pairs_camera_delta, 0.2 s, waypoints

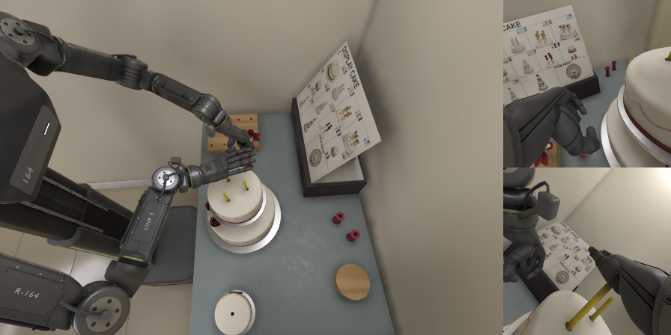R -53 6 733, 58 18 80, 73 -55 -40, 24, tips 46 87 63, 23 120 81, 4 128 86, -15 122 82, -34 103 71. L -38 -45 864, 2 80 60, -99 8 -7, 14, tips 14 -21 90, 14 -58 91, 5 -37 62, -8 -34 56, -18 -33 50. Base. Camera 953, -7 -46 -89

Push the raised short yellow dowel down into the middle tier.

R: position x=+5 y=+19 z=+37 rotation rx=+1.0 ry=-0.2 rz=+0.0 grip=+1 thumb thumb_x=+0 thumb_y=+0 thumb_z=+0 index index_x=+0 index_y=+0 index_z=+1 ring ring_x=+0 ring_y=+0 ring_z=+0 little little_x=+0 little_y=-1 little_z=+0 | L: position x=+0 y=+0 z=+0 rotation rx=+0.1 ry=+0.1 rz=-0.2 grip=+1 thumb thumb_x=+0 thumb_y=+0 thumb_z=+0 index index_x=-1 index_y=+0 index_z=+1 middle middle_x=-1 middle_y=+0 middle_z=-1 ring ring_x=+0 ring_y=+0 ring_z=+0 little little_x=+0 little_y=+0 little_z=+0 | base forward=+0 left=+0 turn_left=+0.0
